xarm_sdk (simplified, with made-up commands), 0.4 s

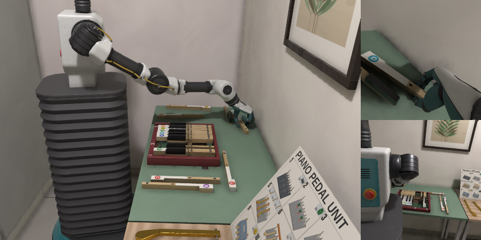R 706 -132 17, 4 -1 -100, 100 -5 4, 26, tips 15 26 125, 24 67 126, 6 67 126, -10 41 66, -21 39 60. Base. Camera 139 -1417 665, 18 89 -42, 98 -19 2
arm.set_servo_cartesian([706.2, -132.3, 17.1, 177.8, 0.2, 87.2])
arm.set_gripper_position(229)
arm.move_thumb(15.2, 26.4, 124.5)
arm.move_index(24.0, 67.5, 125.6)
arm.move_middle(6.2, 67.0, 125.6)
arm.move_ring(-10.3, 40.6, 65.8)
arm.move_little(-21.2, 39.2, 59.6)
base.move(0.0, 0.0, 0.0)

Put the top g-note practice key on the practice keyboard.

arm.set_servo_cartesian([705.8, -131.8, 16.9, 177.8, 0.2, 87.2])
arm.set_gripper_position(125)
arm.move_thumb(15.2, 32.4, 124.5)
arm.move_index(24.0, 61.5, 125.6)
arm.move_middle(6.2, 61.0, 125.6)
arm.move_ring(-10.3, 40.6, 65.9)
arm.move_little(-21.5, 39.2, 59.8)
base.move(-0.1, 0.1, 0.0)
